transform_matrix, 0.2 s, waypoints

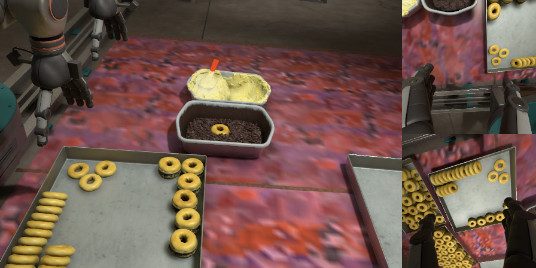R 409 -22 340, 0 0 -100, 0 100 0, 126, tips 0 -75 145, 23 74 147, 0 74 147, -23 74 147. L 339 345 344, 0 0 -100, 0 -100 0, 126, tips 0 76 145, 23 -74 147, 0 -74 147, -23 -74 147. Base. Camera 821 -607 787, -16 80 -58, 97 24 5
right matrix: -1.000 0.000 0.000 0.409 0.000 1.000 0.001 -0.022 0.000 0.001 -1.000 0.340; gripper: 0.126; thumb: 0.000 -0.075 0.145; index: 0.023 0.074 0.147; middle: 0.000 0.074 0.147; ring: -0.023 0.074 0.147
left matrix: 1.000 0.000 0.000 0.339 0.000 -1.000 0.001 0.345 0.000 -0.001 -1.000 0.344; gripper: 0.126; thumb: 0.000 0.076 0.145; index: 0.023 -0.074 0.147; middle: 0.000 -0.074 0.147; ring: -0.023 -0.074 0.147
base: 0.000 0.000 0.000

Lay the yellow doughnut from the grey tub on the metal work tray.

right matrix: -1.000 0.000 0.000 0.409 0.000 1.000 0.000 -0.022 0.000 0.000 -1.000 0.340
left matrix: 1.000 0.000 0.000 0.339 0.000 -1.000 0.000 0.345 0.000 0.000 -1.000 0.344
base: -0.010 0.067 -0.226
